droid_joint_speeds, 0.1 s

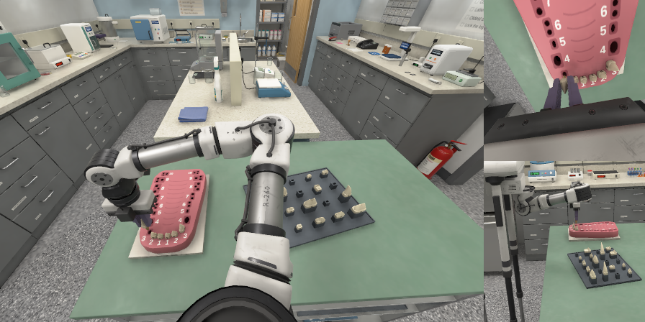R joints 21 104 -91 121 102 -82 99, 554 268 109, -1 0 -100, 0 -100 0, 14. Torso joints 671. Base. Head -3 42. Camera 253 -5 609, 74 -5 -67, -6 -100 0

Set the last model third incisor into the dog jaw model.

[-0.02, -0.04, -0.07, 0.02, -0.08, 0.04, 0.03, 1.00, -0.001, 0.000, 0.000, 0.00, 0.00, 0.00]
